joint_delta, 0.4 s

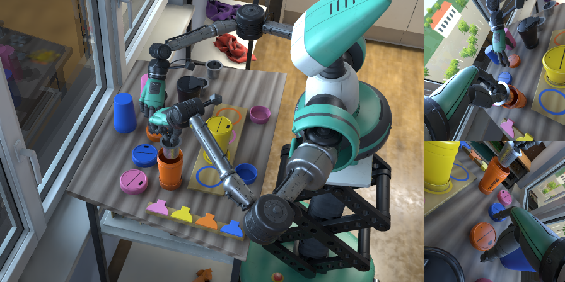R joints 99 20 -91 67 118 -64 -55, 576 24 68, 0 0 -100, -7 100 0, 96, tips 15 -11 123, 24 101 126, 6 104 125, -10 40 66, -21 39 59. L joints 98 76 -67 119 96 -70 4, 478 219 203, 0 0 -100, -75 66 0, 3, tips 15 -36 124, 24 -55 125, 6 -54 125, -10 -43 56, -22 -42 51. Torso joints 184. Base. Camera 173 1259 1333, 12 -68 -72, -97 -23 5

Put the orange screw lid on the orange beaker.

R494500500500496505497500t500500500i500504498m500500500l499500499 L498500499500499502499497t502488496i498509496m500503499r500500500l500500500
